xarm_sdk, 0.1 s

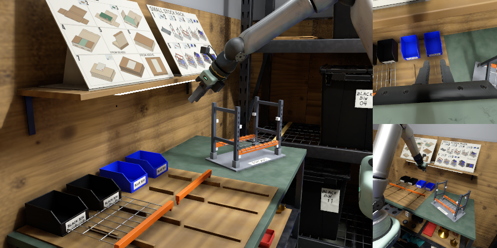R 671 70 1153, 68 -5 -73, -8 -100 0, 22. Base. Camera 176 1080 1319, 45 -86 -22, -89 -46 0
arm.set_servo_cartesian([670.5, 70.2, 1153.5, -180.0, -43.1, -4.4])
arm.set_gripper_position(173)
base.move(0.0, 0.0, 0.0)

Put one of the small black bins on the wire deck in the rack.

arm.set_servo_cartesian([689.9, 115.6, 1130.9, -179.6, -43.5, -2.3])
